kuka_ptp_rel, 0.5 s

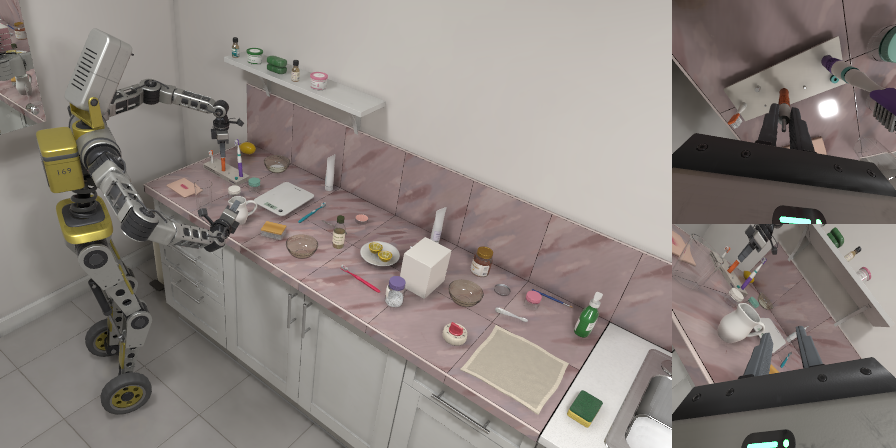R joints 38 87 -74 101 31 46 154, 442 -309 171, 64 76 1, 32 -28 90, 34. L joints 94 25 -109 58 -78 77 17, 581 201 109, 1 0 -100, -25 -97 0, 16. Torso joints 468. Base. Camera -152 -1943 1325, 44 69 -57, 87 -49 8

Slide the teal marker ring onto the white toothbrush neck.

L: PTP_REL {A1 0.35, A2 0.07, A3 0.10, A4 0.17, A5 0.08, A6 0.33, A7 0.06}
L: GRIP(30.7)
